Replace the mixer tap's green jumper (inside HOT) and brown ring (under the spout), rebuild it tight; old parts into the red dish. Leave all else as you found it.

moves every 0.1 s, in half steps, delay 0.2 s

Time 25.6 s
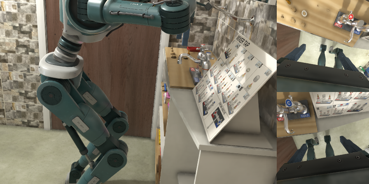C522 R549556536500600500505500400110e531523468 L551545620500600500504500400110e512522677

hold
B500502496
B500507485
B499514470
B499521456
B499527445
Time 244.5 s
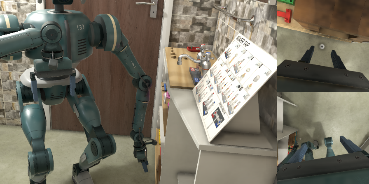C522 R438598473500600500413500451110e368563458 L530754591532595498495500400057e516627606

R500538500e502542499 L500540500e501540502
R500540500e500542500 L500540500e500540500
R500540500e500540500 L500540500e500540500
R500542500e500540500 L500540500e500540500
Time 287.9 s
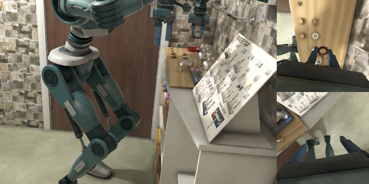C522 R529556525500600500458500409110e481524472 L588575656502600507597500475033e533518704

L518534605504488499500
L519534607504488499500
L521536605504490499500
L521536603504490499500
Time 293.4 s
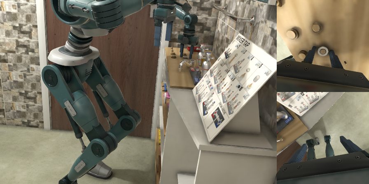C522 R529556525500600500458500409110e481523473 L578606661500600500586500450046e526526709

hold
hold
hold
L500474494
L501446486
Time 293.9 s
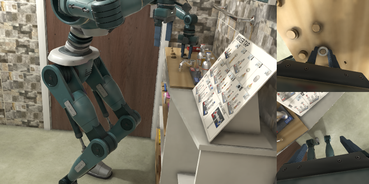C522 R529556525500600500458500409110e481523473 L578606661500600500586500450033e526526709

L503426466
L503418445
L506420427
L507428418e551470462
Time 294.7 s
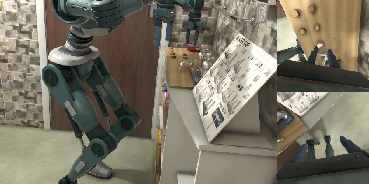C522 R529556525500600500458500409110e481523472 L580580640501600500586500450033e537520702

L509462396
L509468393e552464416
L509474393
L509482393
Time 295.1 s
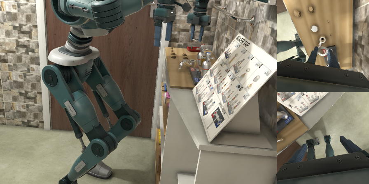C522 R529556525500600500458500409110e481523473 L581570619500600500586500450033e549513687

L509496390
L509508393
L508530407
L506548430e517514430
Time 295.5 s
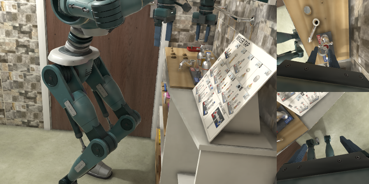C522 R529556525500600500458500409110e481523473 L583567596500600500586500450033e558508667

L505558459e511518457
L501552483
L500532497
L500512500
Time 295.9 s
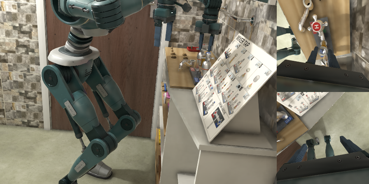C522 R529556525500600500458500409110e481524473 L584575580500600500586500450033e562510651

hold
hold
hold
L503504500
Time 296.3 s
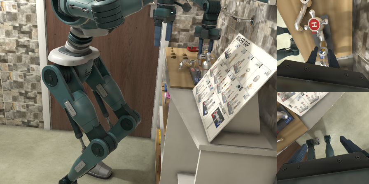C522 R529556525500600500458500409110e481524473 L584580579500600500586500450033e563512651

L503508500
L500512500
L500512500
L500512500
L500512500
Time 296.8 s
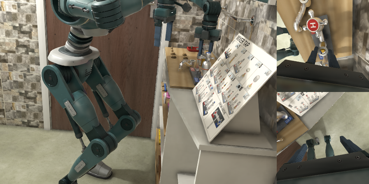C522 R529556525500600500458500409110e481524473 L584581579500600500586500450033e563513651

L500512500
L500510500
L500510500
L500512500
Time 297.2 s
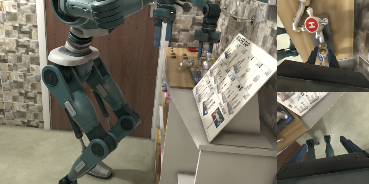C522 R529556525500600500458500409110e481524473 L584584579500600500586500450033e563514651

L500512500
L500512500
L500512500
L500512500
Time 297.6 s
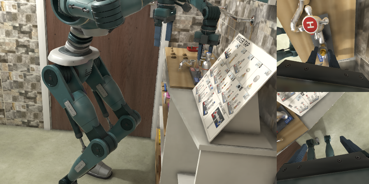C522 R529556525500600500458500409110e481524473 L584586579500600500586500450033e563515650

L500512500
L500512500
L500510500
L500510500
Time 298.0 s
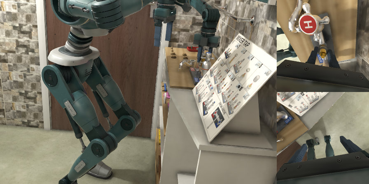C522 R529556525500600500458500409110e481524473 L584588579500600500586500450033e564517650

L500512500
L500512500
L500512500
L500510500
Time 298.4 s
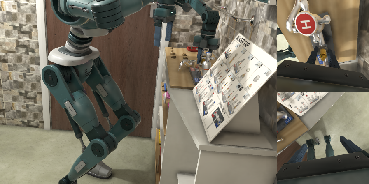C522 R529556525500600500458500409110e481524473 L584591579500600500586500450033e564518650

L500506500
hold
hold
L500500500502500499514
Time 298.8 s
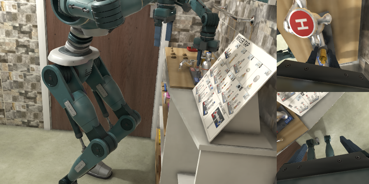C522 R529556525500600500458500409110e481524473 L584593579500600500586500450033e564519650

hold
L500498500
hold
hold
hold
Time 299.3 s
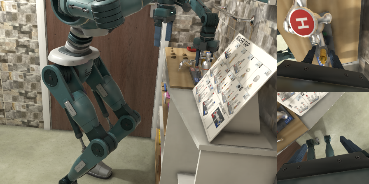C522 R529556525500600500458500409110e481524473 L584593579501600500586500450047e564519649

L500474500e497480505
L501444502e495468510
L499416511500502500500e493460519
L497406524498504501503e489458533
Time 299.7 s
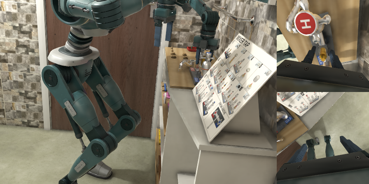C522 R529556525500600500458500409110e481524473 L584589579501600500586499450047e564517650

L494410549500506500500
L494426576500508500500
L492450596501510502500
L491474604501510502500
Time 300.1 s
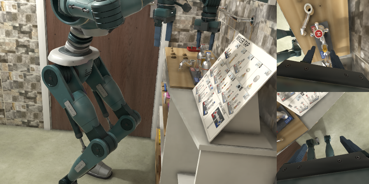C522 R529556525500600500458500409110e481524473 L584570587501600500585499447050e561509657

L490502606501510502500
L493528603500508500500e459522587
L494560589501508502500e463526571
L494582568501510502500
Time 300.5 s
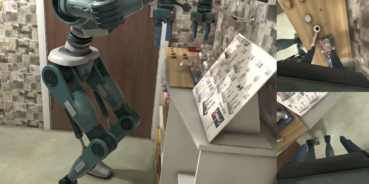C522 R529556525500600500458500409110e481524473 L582568612501600499580499440050e552510682

L496598545503510500500
L498602525502508499500
L499586511500506500500
L498564504500504500500
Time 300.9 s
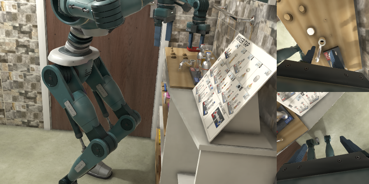C522 R529556525500600500458500409110e481524473 L581585622500600500576500435050e548516689

L500534500
hold
hold
hold
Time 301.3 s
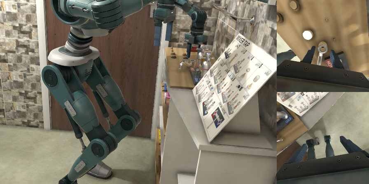C522 R529556525500600500458500409110e481524473 L581596623500600500575500433050e549521688

L500520500
L500540500
L500548500
L500542500e506508492
L500524500e505502493
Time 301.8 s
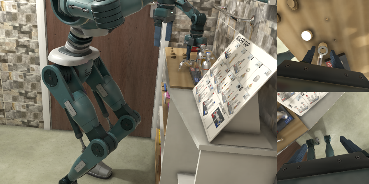C522 R529556525500600500458500409110e481524473 L581600623500600500575500434050e550522688

Le500498500
hold
L500498500500502500473
hold
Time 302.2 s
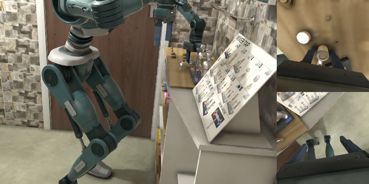C522 R529556525500600500458500409110e481524472 L581606623500600500575500434050e551523686

hold
hold
hold
hold
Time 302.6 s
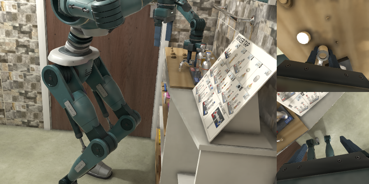C522 R529556525500600500458500409110e481524473 L581606623500600500574500433034e551523686

L500476500500508500500
L502450499500516500500
L500420494497522500500
L499404490498524501500
L500396482500526500500e499464496
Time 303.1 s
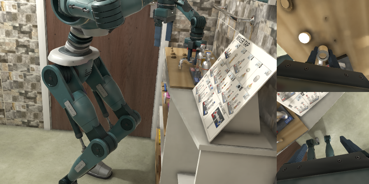C522 R529556525500600500458500409110e481524473 L581599623500600500569500427034e549521688

L502398472500526500500
L502400462501526502500
L502406453501526502500
L505412444500526500500
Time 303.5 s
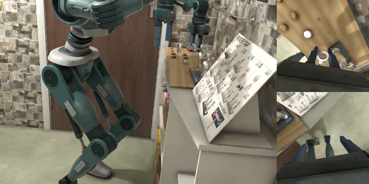C522 R529556525500600500458500409110e481524473 L581580619501600500555499417034e549515687

L507420434500526500500e523460444
L506430424500526500500e526460431
L507444415498526501500e525466424
L509466411498526501500e524478420
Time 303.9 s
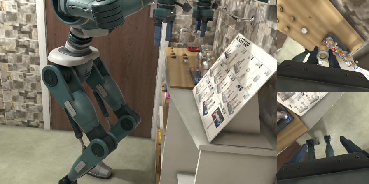C522 R529556525500600500458500409110e481524473 L582559605500600500536500407034e555505674

L507492413499526498500e522490421
L506530424500526500500e520508434
L506558440500526500500e519524445
L505584462500526500500e516536466
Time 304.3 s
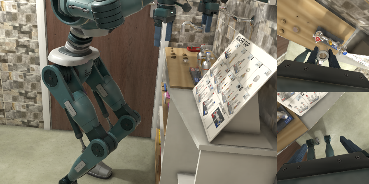C522 R529556525500600500458500409110e481524473 L584554589500600500519500402034e559502661

L502592480499524498500e513542481
L499578493498520501500e508532494
L499554498498514501500e506526495
L500528500e503514500
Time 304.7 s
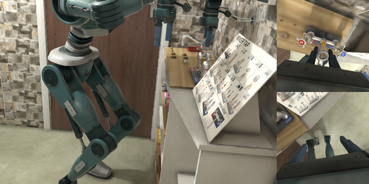C522 R529556525500600500458500409110e481524473 L584570580501600500501500400034e562509652

L500510500500502500500
hold
L498498501
hold
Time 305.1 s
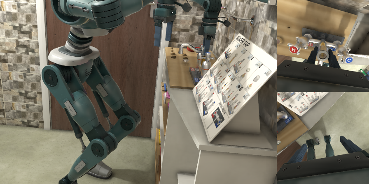C522 R529556525500600500458500409110e481523473 L584577579501600500494500400034e563512651

L500502500
L500506500
L500510500500500503500
L500510500
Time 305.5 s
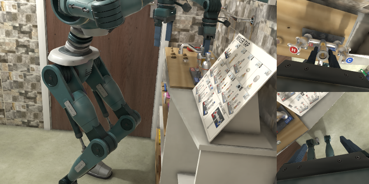C522 R529556525500600500458500409110e481523473 L584578579501600500494500400034e563513652

L500510500
L499508498
L498508501
L498508501
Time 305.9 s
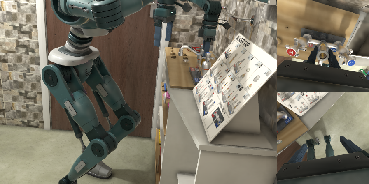C522 R529556525500600500458500409110e481523473 L585580579500600499494499400034e563514651

L500510500
L500510500
L500510500
L498508501
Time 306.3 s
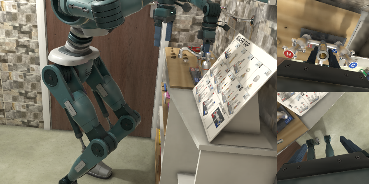C522 R529556525500600500458500409110e481523472 L584583579500600499494499400034e563515651

L498508501
L498510501
L500510500
L500510500
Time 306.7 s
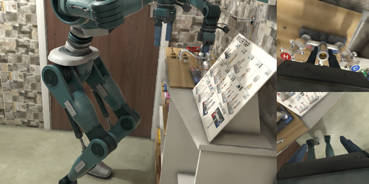C522 R529556525500600500458500409110e481523472 L584585579500600499494499400034e563516651

L498508501
L498508501
L498510501
L498512501
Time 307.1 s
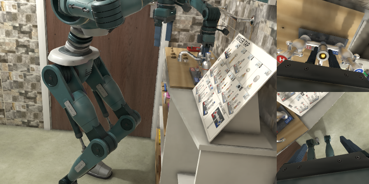C522 R529556525500600500458500409110e481523473 L584587579500600499494499400034e564517651

L500510500
L500508500
L498504501
hold
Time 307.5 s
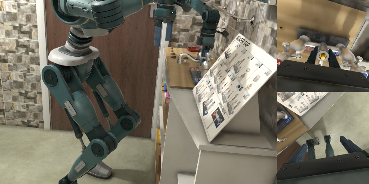C522 R529556525500600500458500409110e481523473 L584589579500600499494499400034e564518651

L498500501
L498500501501500502500
hold
L498502501500500500516
hold
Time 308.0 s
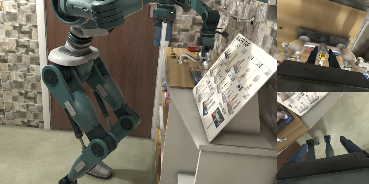C522 R529556525500600500458500409110e481523473 L584590579500600500494500400034e564519650

L500500500
hold
hold
L500500500
